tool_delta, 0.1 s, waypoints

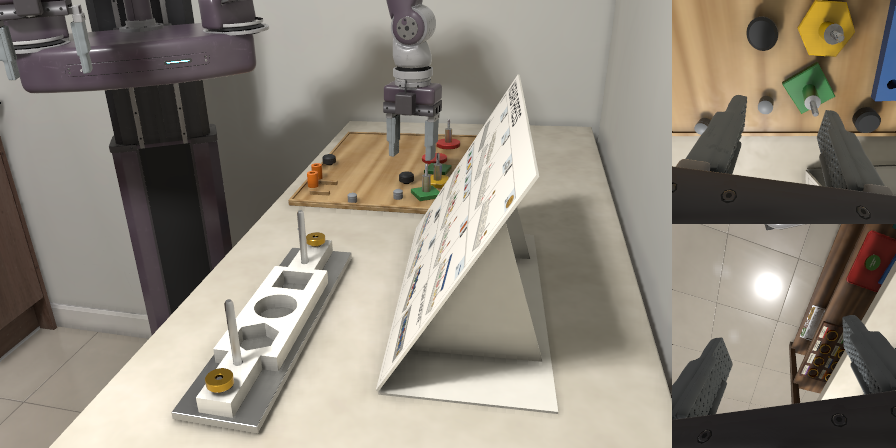R -439 154 935, 0 100 0, 98 0 22, 94. L 121 369 1094, -2 100 -1, 89 1 -46, 61. Base. Camera 465, -2 42 91, 100 6 0

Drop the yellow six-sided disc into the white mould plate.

R500499500500500500500 L670525497498501399500 B500500500
